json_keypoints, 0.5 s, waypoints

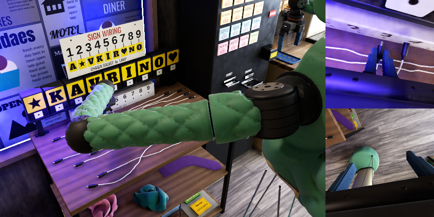R 507 -402 366, 0 0 -100, 0 -100 0, 110. L 926 435 46, 42 3 -91, 7 -100 0, 13. Base. Camera -305 800 928, 71 -42 -57, -53 -85 -2
{"right": {"points": [507.3, -401.4, 486.3, 507.1, -336.5, 366.2, 507.0, -466.5, 366.4]}, "left": {"points": [875.2, 430.9, 155.1, 926.9, 418.4, 46.2, 924.6, 451.0, 46.3]}, "base": [0.0, 0.0, 0.000]}

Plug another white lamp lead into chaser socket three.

{"right": {"points": [507.6, -401.3, 486.1, 507.3, -336.5, 366.0, 507.3, -466.5, 366.2]}, "left": {"points": [881.2, 429.3, 153.0, 932.3, 423.1, 44.1, 930.8, 443.1, 44.2]}, "base": [0.1, -0.1, 0.000]}
